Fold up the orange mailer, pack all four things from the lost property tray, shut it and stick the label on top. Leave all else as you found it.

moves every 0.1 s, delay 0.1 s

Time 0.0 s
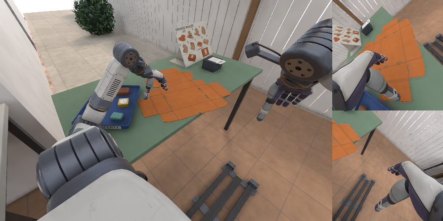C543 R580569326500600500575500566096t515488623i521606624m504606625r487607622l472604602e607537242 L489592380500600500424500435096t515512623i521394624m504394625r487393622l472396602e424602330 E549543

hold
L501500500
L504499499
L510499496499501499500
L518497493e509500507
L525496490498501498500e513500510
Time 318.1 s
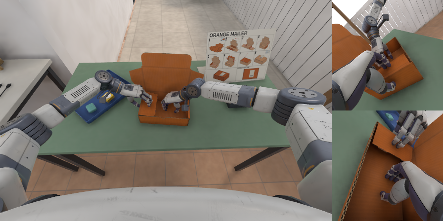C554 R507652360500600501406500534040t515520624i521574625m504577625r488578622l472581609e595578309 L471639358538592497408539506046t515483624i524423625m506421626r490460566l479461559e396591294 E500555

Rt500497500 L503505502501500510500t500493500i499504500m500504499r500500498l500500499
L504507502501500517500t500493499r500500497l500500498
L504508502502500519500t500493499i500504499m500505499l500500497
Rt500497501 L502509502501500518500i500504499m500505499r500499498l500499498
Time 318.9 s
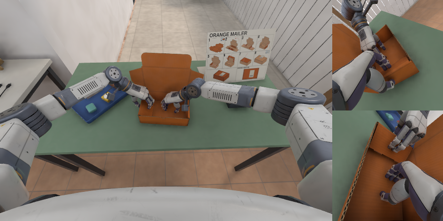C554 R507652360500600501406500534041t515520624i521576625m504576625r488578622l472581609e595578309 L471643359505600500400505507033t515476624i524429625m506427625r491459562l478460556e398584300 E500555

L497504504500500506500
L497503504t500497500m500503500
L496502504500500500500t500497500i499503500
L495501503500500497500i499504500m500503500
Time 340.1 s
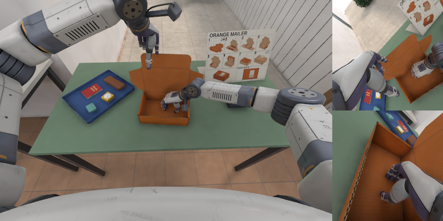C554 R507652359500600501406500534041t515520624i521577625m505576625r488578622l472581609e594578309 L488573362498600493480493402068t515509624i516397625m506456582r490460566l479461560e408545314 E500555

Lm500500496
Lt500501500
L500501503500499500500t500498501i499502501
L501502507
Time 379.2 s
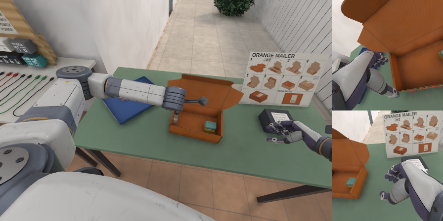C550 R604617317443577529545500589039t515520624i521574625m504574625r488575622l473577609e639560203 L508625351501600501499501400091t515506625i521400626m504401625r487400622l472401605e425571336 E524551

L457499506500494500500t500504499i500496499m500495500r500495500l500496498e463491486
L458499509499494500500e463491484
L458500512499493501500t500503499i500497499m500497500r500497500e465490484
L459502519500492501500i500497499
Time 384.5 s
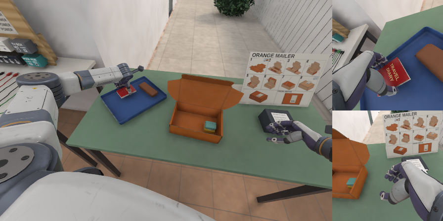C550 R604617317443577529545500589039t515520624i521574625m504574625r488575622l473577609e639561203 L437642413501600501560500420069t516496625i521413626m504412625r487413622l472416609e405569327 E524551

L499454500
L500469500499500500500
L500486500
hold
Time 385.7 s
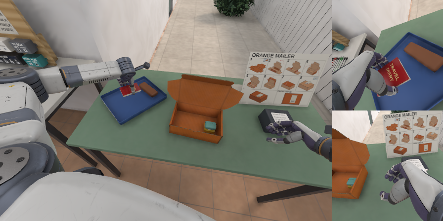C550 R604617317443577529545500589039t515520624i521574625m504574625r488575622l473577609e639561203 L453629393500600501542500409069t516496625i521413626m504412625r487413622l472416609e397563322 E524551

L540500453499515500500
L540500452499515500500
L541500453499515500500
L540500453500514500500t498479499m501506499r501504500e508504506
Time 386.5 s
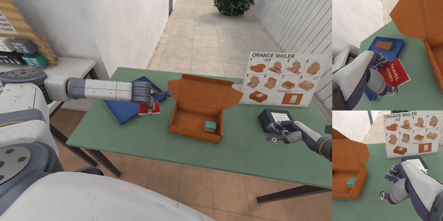C550 R604617317443577529545500589039t515520624i521574625m504574625r488575622l473577609e639560203 L485628359500600501505501400069t515496625i521413626m504412625r488412622l472416609e404567326 E524551

L554501482499512500500
L557502490499511500500
L561502494500511500500e552509521
L561502496500510500500e553507518
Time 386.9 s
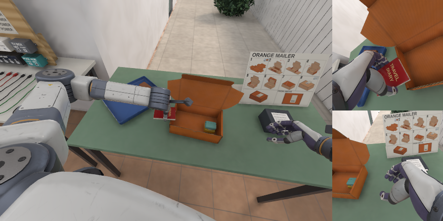C550 R604617317443577529545500589039t515520624i521574625m504574625r488575622l473577609e639560203 L507629353500600500490500401069t515496625i521413626m504412625r488412622l472416609e421571335 E524551

L561501497500510500500e553504515
L560502498500510499500e552504511
L550510499500508499500t501479499
L535520500500505499500
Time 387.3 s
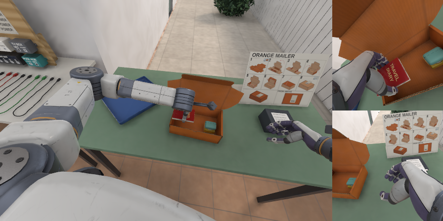C550 R604617317443577529545500589039t515520624i521574625m504574625r488575622l473577609e639560203 L529631353500600500477500403069t515496625i521413626m504412625r488412622l472416609e440573339 E524551

L518533502500503500500
L507540504
L501539504
L500534503e503514495
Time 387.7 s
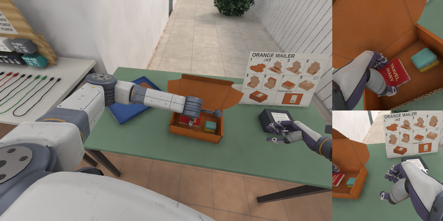C550 R604617317443577529545500589039t515520624i521574625m504574625r488575622l473577609e639560203 L534644354500600499475499403069t515496625i521413626m504412625r488413622l472416609e446581338 E524551

L500526502
L500520501
L500511500
hold
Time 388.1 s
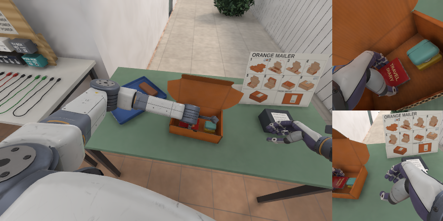C550 R604617317443577529545500589039t515520624i521574625m504574625r488575622l473577609e639560203 L534653354500600500475500403069t515496625i521413626m504412625r488413622l472416609e446584336 E524551

hold
Lt500484500i499509500m500505500r500503500
L500501500t500495500i500503500m500502500r500501500
Lt500501500i500499500m500499500r500499500l500499500
Lt500503500i500497500m500497500r500497500l500498500
L500500500500500500500t500504500i500495500m500495500r500494500l500494500
L500500500t500505500i500493500m500493500r500493500l500491498
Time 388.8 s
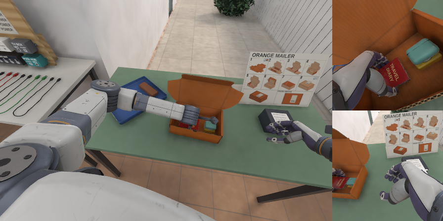C550 R604617317443577529545500589039t515520624i521574625m504574625r488575622l473577609e639560203 L534653354500600500475500403076t515500624i521409626m504410625r487409622l472413609e447584336 E524551

Lt500502500m500492500
Lm500497500l500494498
L500498500
L499489500
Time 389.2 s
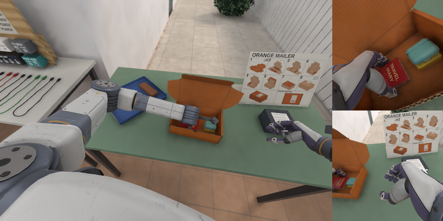C550 R604617317443577529545500589039t515520624i521574625m504574625r488575622l473577609e639560203 L534653354500600500475500403084t515503624i521404626m504404625r487404622l472404606e446584336 E524551

L499476499
L499462497e496481507
L499452495e496477508
L495449493e494476507
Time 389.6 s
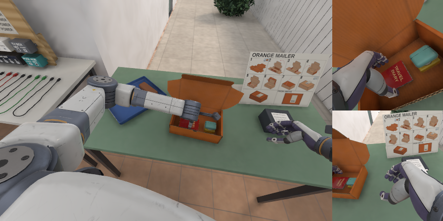C550 R604617317443577529545500589039t515520624i521574625m504574625r488575622l473577609e639560203 L534640353501600500475500403083t515503624i521404626m504404625r487404622l472404607e445578338 E524551

L488452493500501500500t500499500r500501500e486477505
L472466496500504500500t500494501i500502500m500501500e468480501
L456482501500506500500t500497500i500503500m500503500r500502500l500501500e450484495
L444492504499508500500t500494501m500502500
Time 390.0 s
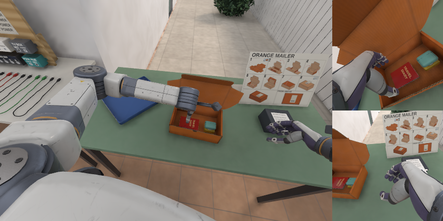C550 R604617317442577529545500589039t515520624i521574625m504574625r488575622l473577609e639560203 L524626352501600501471501404078t515499625i521406626m504405625r487405622l472405607e433571339 E524551

L441496504499508500500t500500499i500502500m500503500r500502500l500501501
L441497504500508500500t500496500i500503500
L441498505500508501500t499501500i500502500m500502500r500502500l500499500
L446498510500508501500t500496500i500503500m500502500e444482469
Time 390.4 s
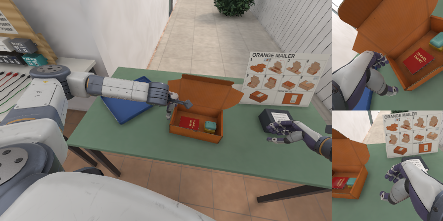C550 R604617317443577529545500589039t515520624i521574625m504574625r488575622l473577609e639560203 L502625353500600500461501408073t515496625i521409626m504408625r488407622l472406607e408566330 E524551

L451499517500508500500t500501500i500499500m499500500
L461501528500508500500t500496500i500502500m500501500
L470503538499508500500t500502500i500499500
L479504549500508500500
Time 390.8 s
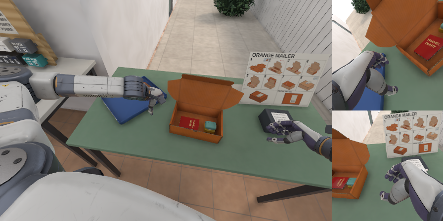C550 R605617317443577529545500589039t515520624i521574625m504574625r488575622l473577609e639560203 L486625363500600500451500413070t515494625i521410626m504409625r488408622l473408608e395561320 E524551

L484505555500508500500
L486506558500508500500
L487506558500509500500
L487506558501509500500e517500514
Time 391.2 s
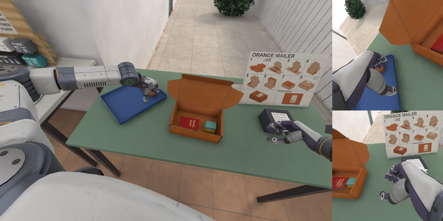C550 R604617317443577529545500589039t515520624i521574625m504574625r488575622l473577609e639560203 L480627384500600499441499419072t515497625i521409626m504409625r488408622l473408608e397561322 E524551

L487506558501508500500e521501516
L487506559501508500500e525502518
L487507558501508500500e529509518
L487506558501508500500e535514519
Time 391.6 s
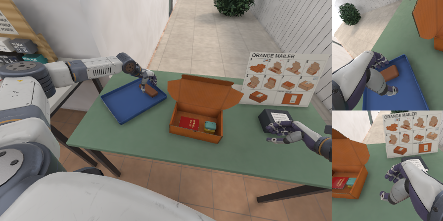C550 R604617317443577529545500589039t515520624i521574625m504574625r488575622l473577609e639560203 L475630403500600499434500425072t515497625i521409626m504409625r488408622l473408608e403561327 E524551

L487505555501508500500e541516520
L491504536
hold
hold
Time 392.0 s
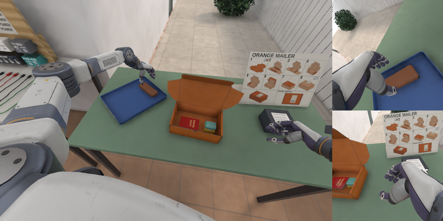C550 R604617317443577529545500589039t515520624i521574625m504574625r488575622l473577609e639560203 L471632421500600500428500431072t515497625i521409626m504409625r488408622l473408608e417566334 E524551

hold
hold
L500501501500501500500
L500503501t500502500i500499500m500498500r500499500l499498499
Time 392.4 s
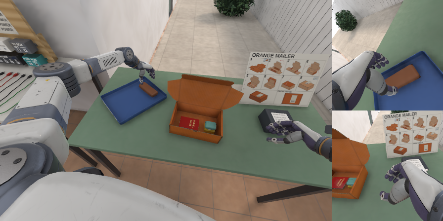C550 R604617317443577529545500589039t515520624i521574625m504574625r488575622l473577609e639561203 L471631421500600500428500431072t515497625i521409626m504409625r488408622l473408608e417566334 E524551

L499515501500500500500
L498527500t500502500i500498500r500498500l499497499
L498533500
L499530501
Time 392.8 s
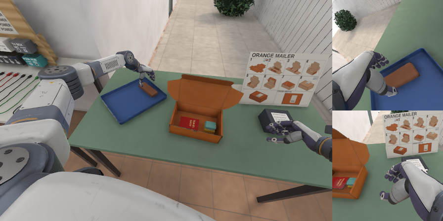C550 R604617317443577529545500589039t515520624i521574625m504574625r488575622l473577609e639561203 L471640421500600500428500431076t515499625i521407626m504407625r487407622l472406608e420571334 E524551

L500525501
L500522500500499500500
L500519500
L500518500
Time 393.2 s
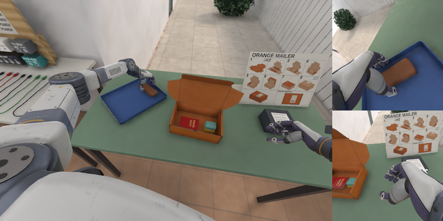C550 R604617317443577529545500589039t515520624i521574625m504574625r488575622l473577609e639561203 L471648421500600500428500431076t515499625i521407626m504407625r487406622l472405607e423576334 E524551

L500513500
hold
hold
Lt500497500i500504500m500505500r500504500l501504502
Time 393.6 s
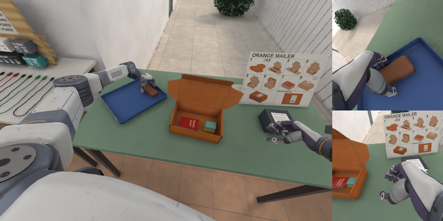C550 R604617317443577529545500589039t515520624i521574625m504574625r488575622l473577609e639561203 L471651422501600501428501430076t515499625i521407626m504408625r487407622l472405607e424577334 E524551

hold
Li500504500m500505500r500504500l500504501
Lt500497500i500504500m500505500r500504500l500507501
Li500504500m500505500r500504500l500506501
Lt500497500i500504500m500505500r500504500l500506500
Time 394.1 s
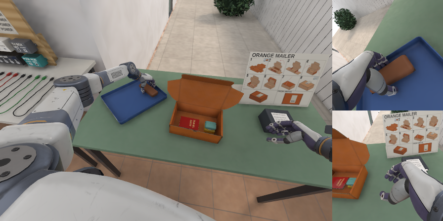C550 R604617317443577529545500589039t515520624i521574625m504574625r488575622l473577609e639561203 L471652421501600500428501430066t515495625i521413626m504415625r488412622l473414609e424578334 E524551

Lt500497500i500504500m500505500r500505500l500504500
Lt500497500i500504500m500505500r500505500l500504500
Lt500497500i500504500m500505500r500505500l500504500
Lt500497500i500505500m500505500r500505500l500504500
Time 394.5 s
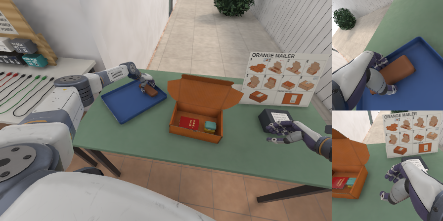C550 R604617317443577529545500589039t515520624i521574625m504574625r488575622l473577609e639561203 L471652421500600500428500430057t515492625i521418626m504421625r488418622l473420609e424578334 E524551

Lt500497500i500505500m500505500r500505500l500504500
Lt500501500i500505500m500499500r500505500l500504500
Li500505500m500499500r500505500l500504500
Lt500499500i500501500m500501500r500506500l500503500
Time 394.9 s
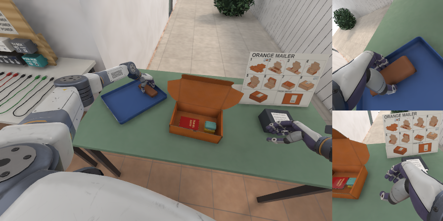C550 R604617317443577529545500589039t515520624i521574625m504574625r488575622l473577609e639561203 L471652421500600500428500431054t515492625i521424626m504423626r488424622l472425609e424577334 E524551

Lt500490499i500503499m500504499r500504500
Lt501481499i500506499m500506499r500502499
L500498500t501478497i500510498m500506498r500504499
L500489500t500479498m500505499
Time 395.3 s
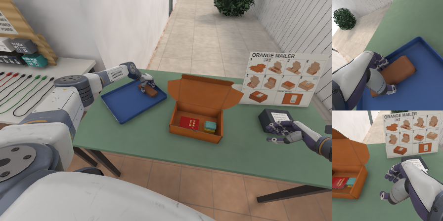C550 R604617317443577529545500589039t515520624i521574625m504574625r488575622l473577609e639561203 L471652421500600500428500431050t516490625i521425625m504425625r487426622l472427609e424577334 E524551

L500477500t499478497i500513498m500508499l500501500e490484502
L500465500
L500458500
L500453500m500507498
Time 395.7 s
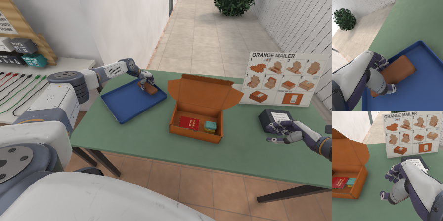C550 R604617317443577529545500589039t515520624i521574625m504574625r488575622l473577609e639560203 L471642421500600500428500430049t517490625i521425625m504426626r487427622l472427609e420570334 E524551

L500454500
L500468500
hold
L500498500
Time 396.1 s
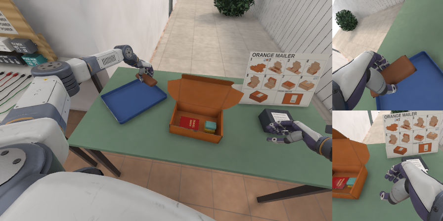C550 R604617317443577529545500589039t515520624i521574625m504574625r488575622l473577609e639560203 L471627421500600500428500430049t516490625i521426625m504426625r487427622l472427609e416565334 E524551

hold
hold
L502500478500497500500t498477497r501504499l500501500
L505500456500494500500e462485482
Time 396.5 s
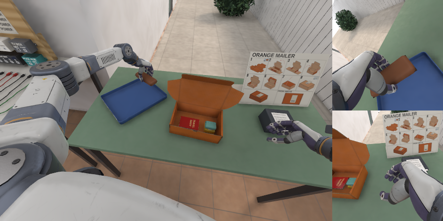C550 R604617317443577529545500589039t515520624i521574625m504574625r488575622l473577609e639560203 L471628421500600500428500430049t516490625i521426625m504426625r487427622l472427609e414564333 E524551

L506499440500491500500
L506498438500491500500
L507499440500491500500
L508500440499491499500
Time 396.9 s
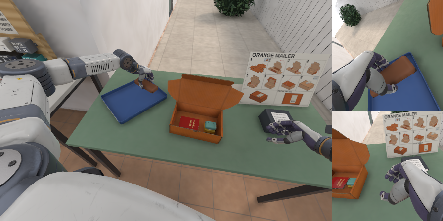C550 R605617317443577529545500589039t515520624i521574625m504574625r488575622l473577609e639560203 L473627400500600501436500423049t516491625i521426625m504426625r488427622l472427609e399559324 E524551

L508500440499491499500
L507500440499491500500
L508500442499491500500
L511499446499491500500
